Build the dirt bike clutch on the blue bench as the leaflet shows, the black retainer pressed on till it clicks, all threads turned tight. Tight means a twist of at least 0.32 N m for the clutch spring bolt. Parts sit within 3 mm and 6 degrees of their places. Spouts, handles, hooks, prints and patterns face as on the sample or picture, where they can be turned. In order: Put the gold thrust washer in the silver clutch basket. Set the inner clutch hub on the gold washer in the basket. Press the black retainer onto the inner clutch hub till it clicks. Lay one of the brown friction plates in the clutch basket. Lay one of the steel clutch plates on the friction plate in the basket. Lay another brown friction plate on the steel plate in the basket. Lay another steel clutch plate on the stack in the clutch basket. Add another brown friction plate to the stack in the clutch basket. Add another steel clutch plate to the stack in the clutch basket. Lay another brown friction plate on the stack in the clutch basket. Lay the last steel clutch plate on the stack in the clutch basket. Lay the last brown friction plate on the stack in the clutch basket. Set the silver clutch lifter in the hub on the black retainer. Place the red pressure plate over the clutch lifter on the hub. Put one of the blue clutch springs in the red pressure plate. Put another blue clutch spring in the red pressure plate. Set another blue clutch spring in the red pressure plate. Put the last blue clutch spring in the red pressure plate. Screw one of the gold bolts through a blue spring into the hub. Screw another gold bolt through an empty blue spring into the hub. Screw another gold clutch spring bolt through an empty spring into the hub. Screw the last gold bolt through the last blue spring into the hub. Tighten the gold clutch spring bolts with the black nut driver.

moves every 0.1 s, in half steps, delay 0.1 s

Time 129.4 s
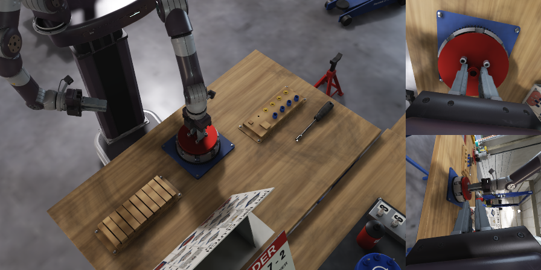C555 R410783481598521501521402499012e352703479 L488809467499600500570501428025e472703514

L501508503
L501508503
L499508502
L499508504
L501496503
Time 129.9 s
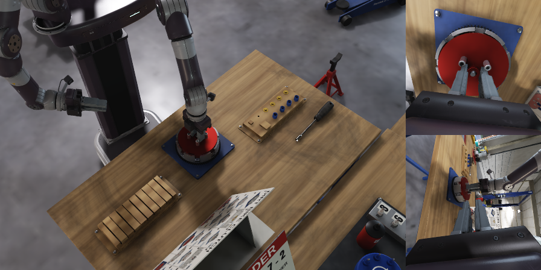C555 R410783481598520501520402500012e352703479 L489811467500600500570500428025e472705514

hold
hold
hold
hold
hold
L499498504500500500510
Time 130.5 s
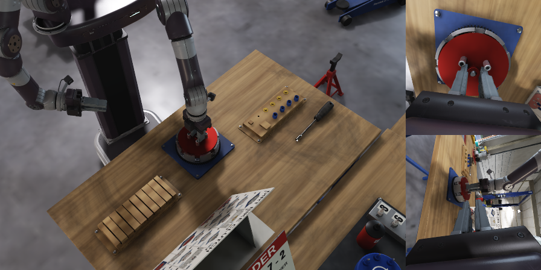C555 R410783481598520501521402499012e352703479 L489811467499600500570500428025e473705514

L499498504500500500509
hold
hold
hold
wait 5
L501476504
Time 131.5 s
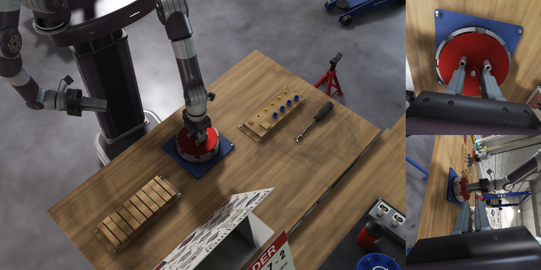C555 R410783481598520501520402499012e352703479 L488811467499600500570501428034e473705514

L501452504
L501442503
L499448504
L499468504
L501488503
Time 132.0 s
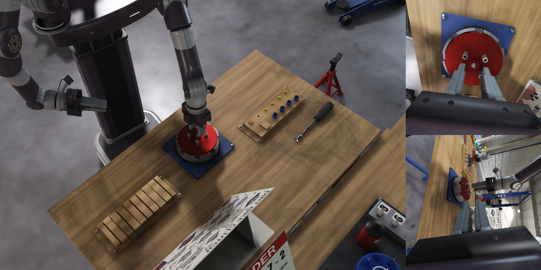C555 R410783481598520501520402500012e352703479 L488799467500600500570500428034e472694515

hold
hold
B501501500
B507506500
B518515499
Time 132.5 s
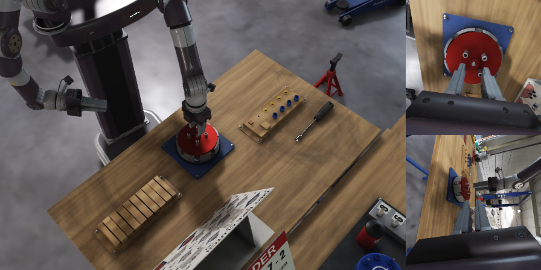C555 R411783481598520501520402500012e353703479 L489799467500600500570500428034e474694514

B530525498
B537531498
B539533498
B535530499
B526522499
